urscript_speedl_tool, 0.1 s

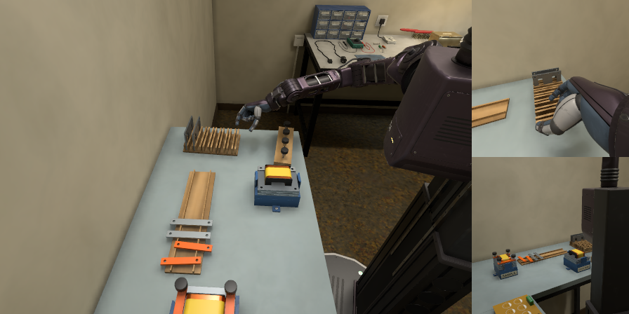R 35 544 795, -43 71 -56, -79 -1 61, 30, tips 12 10 104, 12 69 106, 5 36 62, -8 34 55, -18 33 50. Base. Camera 662, 0 66 75, 100 -1 0

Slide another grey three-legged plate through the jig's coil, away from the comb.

speedl(in_tool([0.043, 0.140, 0.068, -0.87, 0.20, 0.80]), a=5)
rq_move(158)
set_thumb([0.000, 0.000, 0.000])
set_index([0.000, 0.000, 0.000])
set_middle([0.000, 0.000, 0.000])
set_ring([0.000, 0.000, 0.000])
set_little([0.000, 0.000, 0.000])
set_base([0.000, 0.000, 0.00])
